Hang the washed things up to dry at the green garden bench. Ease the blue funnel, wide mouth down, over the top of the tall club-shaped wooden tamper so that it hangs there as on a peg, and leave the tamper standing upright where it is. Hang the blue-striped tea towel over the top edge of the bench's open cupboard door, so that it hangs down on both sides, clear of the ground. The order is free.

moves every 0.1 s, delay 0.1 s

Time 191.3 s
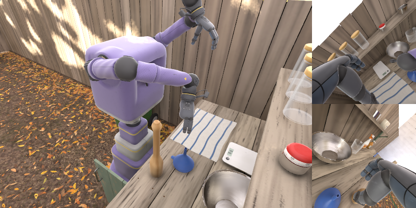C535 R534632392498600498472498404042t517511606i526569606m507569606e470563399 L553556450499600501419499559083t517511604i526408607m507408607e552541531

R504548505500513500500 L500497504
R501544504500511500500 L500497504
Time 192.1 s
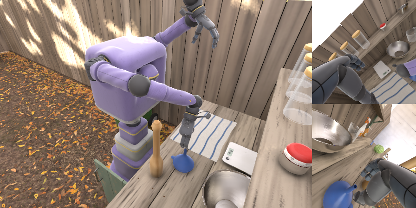C535 R536657394498600498451498413042t517511606i526569606m507569606e480583404 L553555451499600501419499559083t517511604i526408607m507408607e552541533

hold
L498499501
R498497501
L497498502
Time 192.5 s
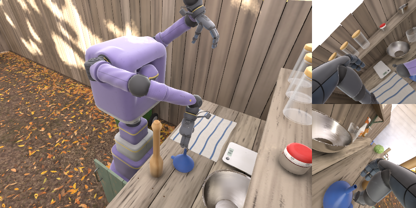C535 R536657394498600498452498413042t517511606i526569606m507569606e480583404 L553555451499600501419499559083t517511604i526408607m507408607e552541533

hold
hold
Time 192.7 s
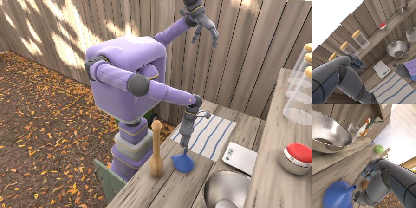C535 R536657394499600498452498413042t517511606i526569606m507569606e480583404 L553555451499600501419499559083t517511604i526408607m507408607e552541533

hold
R499508501t500504500i500496500m500496500
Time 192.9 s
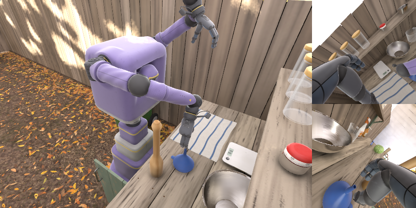C535 R535657394499600498452498413042t517511606i526569606m507569606e480583404 L553555452499600501419499559083t517511604i526408607m507408607e552541533

R500518500t500505500i500498500m500499500e502521501
R500524500501500500500t500504500i500497500m500497500e502528501
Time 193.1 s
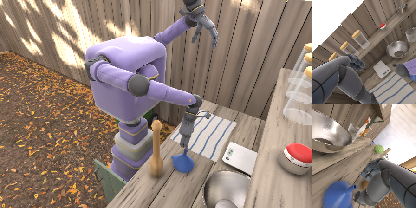C535 R536658394499600498452498413041t517512606i526568606m507568606e480583404 L553555452499600501419499559083t517511604i526408607m507408607e552541533

R500526500t500504500i500498500m500499500
R500524500500500500500t500499500i500500501m500500501
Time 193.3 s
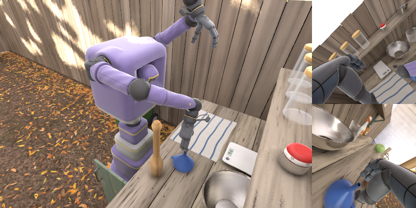C535 R536664394498600499451498413036t517515606i526566606m507566606e480589404 L553555452499600501419499559083t517511604i526408607m507408607e552541533

R500521501t500504500i500497500m500499500 L499499501
R500515501t500499500i500499500
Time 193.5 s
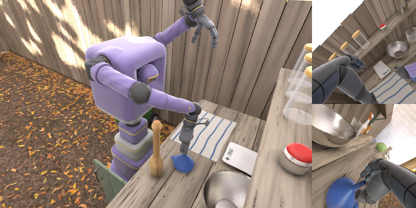C535 R536669393498600499451498413034t517516606i526566607m507566607e481593405 L553555451499600501419499559083t517511604i526408607m507408607e552541533

R499510501
hold
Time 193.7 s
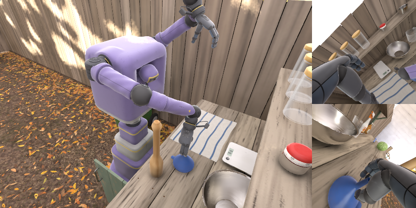C535 R536673394498600499451498413032t517517606i526565607m507565607e481596406 L553555451499600501419499559083t517511604i526408607m507408607e552541533

hold
hold
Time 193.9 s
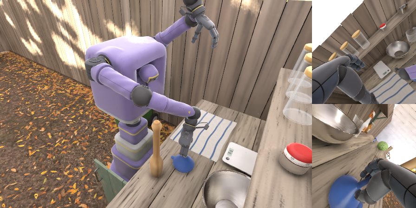C535 R536675393498600499451498413033t517516606i526565607m507565607e482597406 L553555451499600501419499559083t517511604i526408607m507408607e552541533

Rt500505500i500495500m500495500
hold
Rt500505500i500495500m500495500
